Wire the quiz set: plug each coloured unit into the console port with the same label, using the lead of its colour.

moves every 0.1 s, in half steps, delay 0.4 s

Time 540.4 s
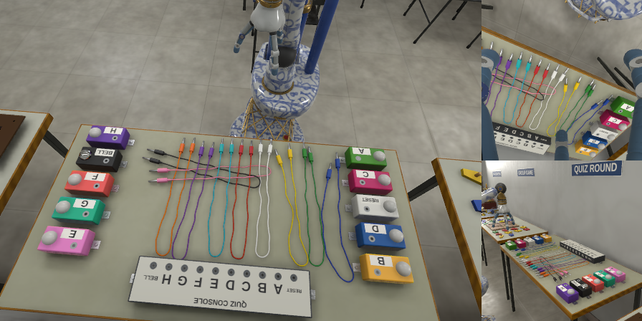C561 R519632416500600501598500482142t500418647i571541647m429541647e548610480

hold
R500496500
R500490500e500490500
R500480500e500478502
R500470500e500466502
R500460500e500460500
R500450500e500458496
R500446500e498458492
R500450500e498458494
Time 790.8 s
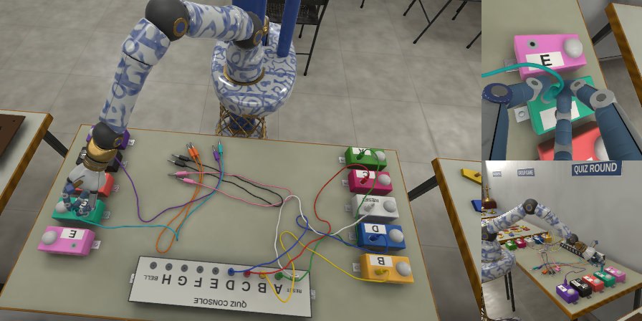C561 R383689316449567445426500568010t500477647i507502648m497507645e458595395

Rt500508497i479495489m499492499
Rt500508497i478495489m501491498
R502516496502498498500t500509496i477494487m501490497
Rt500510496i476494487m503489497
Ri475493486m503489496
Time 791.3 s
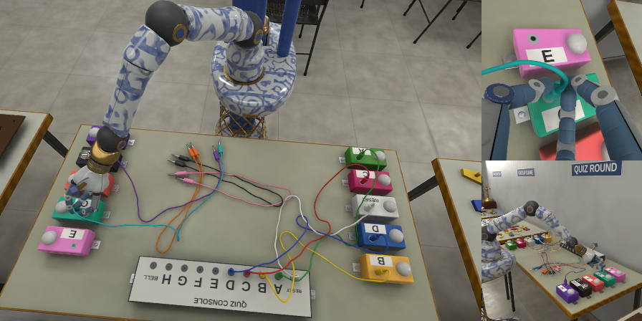C561 R383693316449566444426500568010t500481645i512500648m505506641e457597394

R502516496t500511495i474492485m504488495
Rt500512495i473492484m505488494
R502518496t500513494i472491483m506487493
R502520496
R502522496t500514493i471491481m507486492
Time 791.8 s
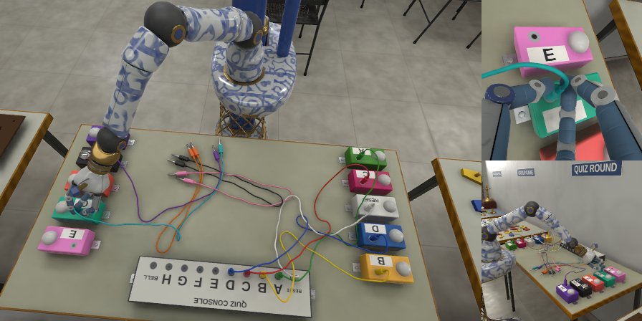C561 R383694316450566444426500567010t500482645i512499648m505506641e457598394

R502524496
R502524496
R502524496
hold
hold
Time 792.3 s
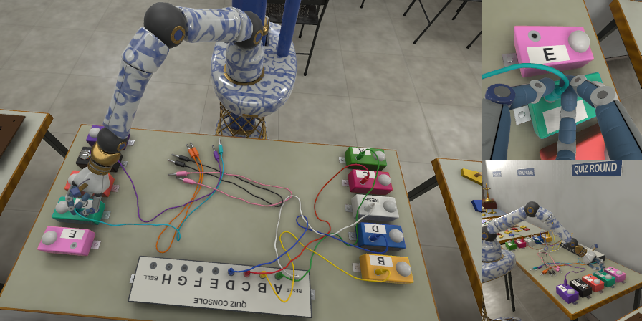C561 R383695316450566444426500567009t500482645i511499648m505507640e456598394

R502522498t500509496i479492488m506492495
R502516498t500503499i493498497m501497499
R500510498t500499500i500501500m499500500
R500504498t500498500i500501500m498500500
R502500502t500498500i500501499m497500500
R508496510t500497500i500501499m496501501
R520488524t500493501i504505499m488503503
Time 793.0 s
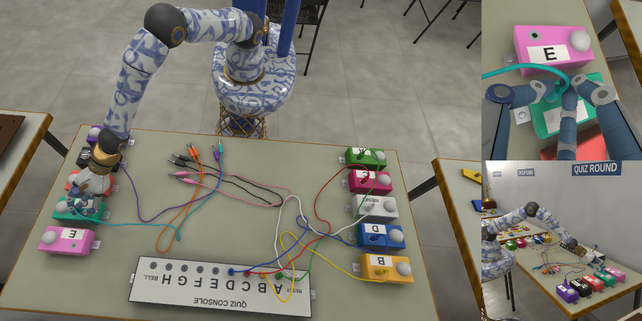C561 R383695316450566444426501567011t500482645i513499648m507507640e456598394

R534480536502500500500t500493501i508509498m479508505
R551474549506496504500i506508497m479504505
R561472555512492508500t500499501i503508498m485501504
R563476549520486510500t500502501i500504500m492499503
R559482539526482514500t500503501m496499502
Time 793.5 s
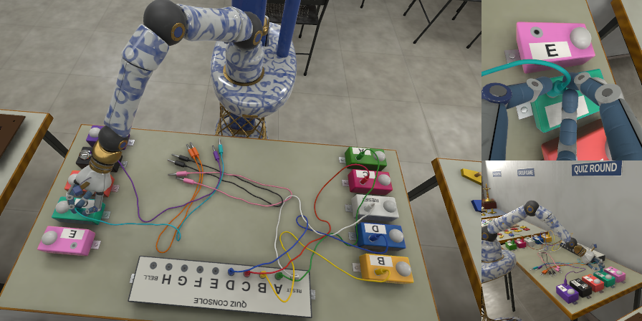C561 R385694318450567445426500567017t500478645i518502649m503509640e457595396

R552490525530480516500t500503500i498500500
R544494515532480514500
R540498511534480514500i499500500
R538498509534480514500
R538498507534480512500
